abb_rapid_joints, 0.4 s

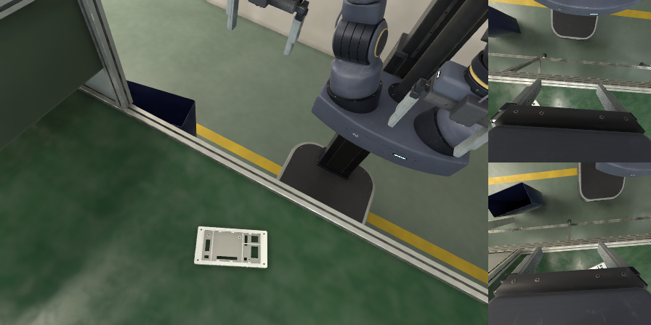R joints 12 -2 3 86 -20 93 -10, 355 -372 1168, 0 0 -100, 0 100 0, 110. L joints -43 26 2 82 -15 86 48, 377 -23 1137, 0 0 -100, 0 100 0, 110. Torso joints 508. Camera 810 -210 1503, -49 -15 -86, -47 88 12
T_ROB_R: MoveAbsJ [11.9,-2.2,3.0,86.2,-19.7,92.7,-10.3], vmax, fine, tool0;
T_ROB_R: g_MoveTo 110.0;
T_ROB_L: MoveAbsJ [-43.4,26.0,2.1,82.3,-14.9,86.5,48.2], vmax, fine, tool0;
T_ROB_L: g_MoveTo 110.0;
Set_torso [508.3];

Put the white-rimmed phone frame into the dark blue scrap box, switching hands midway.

T_ROB_R: MoveAbsJ [11.9,-2.1,3.0,86.1,-19.7,92.7,-10.4], vmax, fine, tool0;
T_ROB_L: MoveAbsJ [-39.6,31.7,3.7,80.4,-17.7,76.4,35.6], vmax, fine, tool0;
